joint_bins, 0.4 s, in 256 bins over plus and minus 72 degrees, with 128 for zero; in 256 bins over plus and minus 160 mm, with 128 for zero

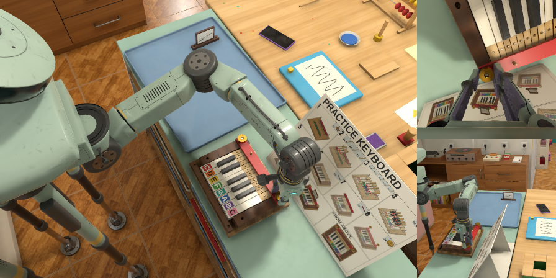R joints -11 104 85 95 -104 -94 -62, 645 -321 81, 0 0 -100, 38 93 0, 28. Torso joints 531. Base. Camera 293 -545 1012, 23 45 -86, 89 -46 0

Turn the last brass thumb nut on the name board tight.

129 124 124 128 132 123 209 0 127 128 128 128
